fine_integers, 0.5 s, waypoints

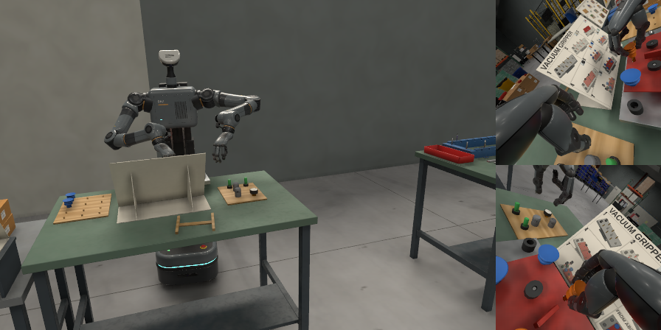R 578 -9 141, 1 1 -100, 83 56 1, 21, tips 17 27 123, 25 64 124, 6 65 125, -14 42 57. L 602 252 183, 1 0 -100, -82 58 -1, 38, tips 17 -20 124, 26 -74 125, 6 -74 125, -13 -41 66. Base. Camera 2417 167 692, -95 12 -29, 13 99 -4
57784,-919,14097,14656,27769,229,2093,1670,2709,12331,2506,6392,12408,560,6512,12474,-1350,4237,5697,60216,25232,18260,-14358,27790,-80,3805,1693,-1970,12394,2601,-7420,12480,560,-7430,12474,-1314,-4059,6635,0,0,0

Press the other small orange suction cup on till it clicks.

57661,-940,13259,14659,27766,234,620,1882,4298,11870,2412,5657,12202,560,5537,12092,-1334,4202,5711,60220,25201,18268,-14356,27789,-77,3791,1685,-1983,12395,2645,-7422,12479,560,-7415,12471,-1325,-4058,6647,1,-1,2
